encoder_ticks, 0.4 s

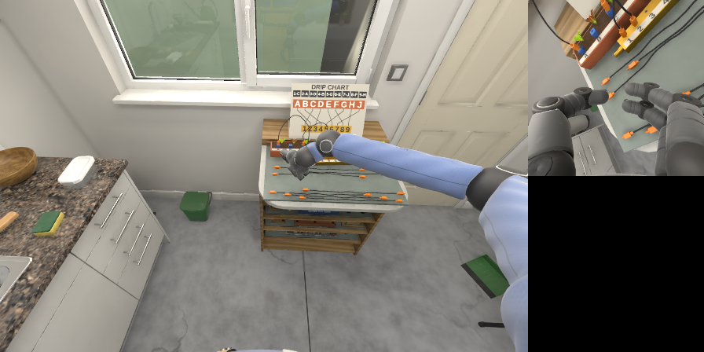R joints 63 38 -82 99 -45 -47 -100, 907 -115 969, 63 11 -77, -53 -66 -53, 21, tips 0 -23 159, 15 21 160, -15 21 160. Torso joints 897. Base. Camera 138 -5 1712, 68 2 -73, 2 -100 0
2764,2483,1120,3172,1533,1508,914,21,0,-23,159,15,21,160,-15,21,160,897,0,0,2048

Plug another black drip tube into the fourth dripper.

2796,2372,1187,3070,1180,1655,1359,21,0,-23,159,15,22,160,-15,21,160,896,0,0,2048
